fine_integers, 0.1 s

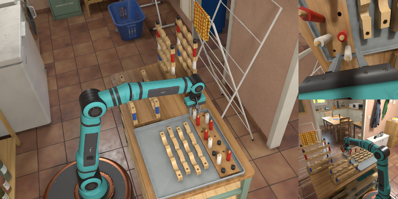R 704 256 912, 0 0 -100, -95 -32 0, 42. Base. Camera 610 -987 2300, -9 70 -71, 100 4 -8
70394,25648,91230,25551,-18248,1,4169,0,0,0

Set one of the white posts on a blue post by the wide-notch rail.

70386,25702,91189,25556,-18250,-5,169,1,0,1
